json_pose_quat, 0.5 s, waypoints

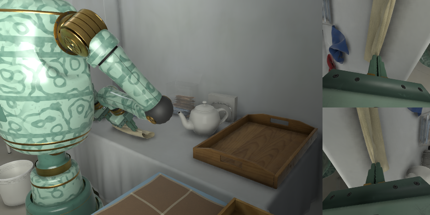R 349 -64 53, 54 0 -84, 84 -2 54, 2. L 350 90 47, 55 -1 -84, -84 1 -55, 1. Base. Camera -334 -904 495, 68 66 -31, 68 -73 -5
{"right": {"position": [0.349, -0.064, 0.053], "rotation": [0.197, 0.684, 0.673, 0.201], "gripper": 0.002}, "left": {"position": [0.350, 0.090, 0.047], "rotation": [0.200, -0.675, 0.681, -0.203], "gripper": 0.001}, "base": [0.000, 0.000, 0.000]}

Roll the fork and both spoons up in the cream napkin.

{"right": {"position": [0.345, -0.065, 0.048], "rotation": [0.203, 0.682, 0.672, 0.206], "gripper": 0.000}, "left": {"position": [0.346, 0.091, 0.044], "rotation": [0.208, -0.675, 0.676, -0.212], "gripper": 0.000}, "base": [0.000, 0.000, 0.001]}
